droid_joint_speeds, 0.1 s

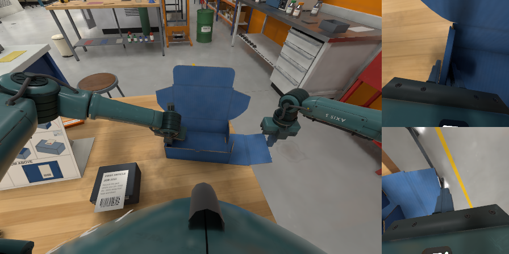R joints 75 48 -92 86 -100 78 -138, 500 -283 39, 0 -3 -100, -4 -100 3, 0. L joints 85 24 -116 96 -130 68 -97, 521 120 23, 47 16 -87, -5 -98 -20, 23. Torso joints 422. Base. Head 4 47. Camera 106 4 530, 68 5 -73, 7 -100 0

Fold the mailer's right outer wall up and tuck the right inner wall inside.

[0.24, -0.09, -0.09, 0.13, 0.13, 0.13, 0.20, 1.00, 0.00, 0.00, 0.00, 0.00, 0.00, 0.00, 0.00, 0.80, 0.001, 0.000, 0.000, 0.00, 0.00, 0.00]
